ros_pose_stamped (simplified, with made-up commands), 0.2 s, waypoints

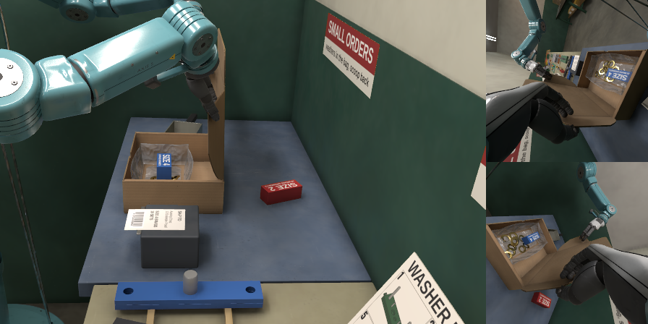R 549 -186 246, 40 9 -91, 2 99 10, 18, tips 14 31 123, 21 57 123, 5 69 125. L 595 126 246, 48 -21 -85, 30 95 -6, 23, tips 14 -28 123, 21 -62 124, 5 -69 125. Base. Camera 372 -1062 561, 24 87 -42, 97 -24 7
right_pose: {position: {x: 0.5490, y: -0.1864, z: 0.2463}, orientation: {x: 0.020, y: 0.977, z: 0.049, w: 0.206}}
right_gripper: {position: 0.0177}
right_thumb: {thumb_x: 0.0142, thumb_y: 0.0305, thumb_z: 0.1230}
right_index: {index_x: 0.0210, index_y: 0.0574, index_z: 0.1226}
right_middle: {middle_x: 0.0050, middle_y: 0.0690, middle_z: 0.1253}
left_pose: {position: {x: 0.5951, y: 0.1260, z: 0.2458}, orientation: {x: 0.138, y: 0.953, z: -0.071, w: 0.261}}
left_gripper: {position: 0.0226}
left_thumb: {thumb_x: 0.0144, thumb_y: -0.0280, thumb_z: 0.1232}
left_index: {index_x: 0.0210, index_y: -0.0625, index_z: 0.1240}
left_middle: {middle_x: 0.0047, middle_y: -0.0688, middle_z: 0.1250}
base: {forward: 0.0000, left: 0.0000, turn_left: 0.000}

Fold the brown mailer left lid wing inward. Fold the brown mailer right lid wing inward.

right_pose: {position: {x: 0.5419, y: -0.1812, z: 0.2445}, orientation: {x: 0.093, y: 0.969, z: 0.064, w: 0.218}}
right_gripper: {position: 0.0015}
right_thumb: {thumb_x: 0.0162, thumb_y: 0.0375, thumb_z: 0.1210}
right_index: {index_x: 0.0210, index_y: 0.0566, index_z: 0.1225}
right_middle: {middle_x: 0.0040, middle_y: 0.0620, middle_z: 0.1233}
left_pose: {position: {x: 0.5865, y: 0.1226, z: 0.2448}, orientation: {x: 0.058, y: 0.961, z: -0.095, w: 0.252}}
left_gripper: {position: 0.0029}
left_thumb: {thumb_x: 0.0174, thumb_y: -0.0400, thumb_z: 0.1212}
left_index: {index_x: 0.0210, index_y: -0.0585, index_z: 0.1230}
left_middle: {middle_x: 0.0037, middle_y: -0.0618, middle_z: 0.1230}
base: {forward: 0.0002, left: 0.0000, turn_left: 0.000}
